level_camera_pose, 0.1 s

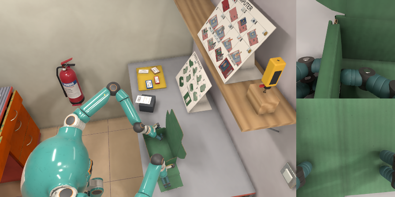R 32 1384 623, 18 98 2, 25 -2 -97, 91, tips 0 -54 146, 12 53 147, -12 54 147. L 29 1390 942, 66 72 22, 29 3 -96, 6, tips 0 2 125, 12 -21 131, -12 -21 130. Base. Camera 1404, -4 73 68, 100 5 0
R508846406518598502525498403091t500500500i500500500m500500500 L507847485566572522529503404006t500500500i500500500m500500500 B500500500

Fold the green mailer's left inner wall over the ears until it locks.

R508849406517599503526499403076t500506501i500501500m500485501 L508850486568571519526501404000t500497498i500507497m500507497
